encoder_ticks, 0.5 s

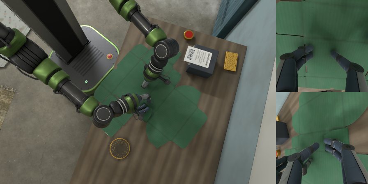R joints -1 18 67 72 -71 68, 659 -50 47, 40 43 -81, 4 -89 -46, 13, tips 0 -16 146, 12 14 147, -12 15 147. L joints -10 23 68 39 -84 98, 597 59 20, 1 0 -100, 0 -100 0, 47, tips 0 33 146, 12 -31 147, -12 -31 147. Torso joints 664. Base. Camera 717 -168 929, -14 15 -98, 76 65 -1
2034,2258,2805,2865,1242,2824,13,0,-16,146,12,14,147,-12,15,147,1933,2308,2824,2495,1093,3164,47,0,33,146,12,-31,147,-12,-31,147,664,0,0,2048

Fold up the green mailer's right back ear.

2025,2267,2767,2876,1259,2796,15,0,-18,146,12,17,147,-12,18,147,1933,2306,2804,2498,1106,3152,48,0,36,146,12,-31,147,-12,-28,147,663,0,0,2048
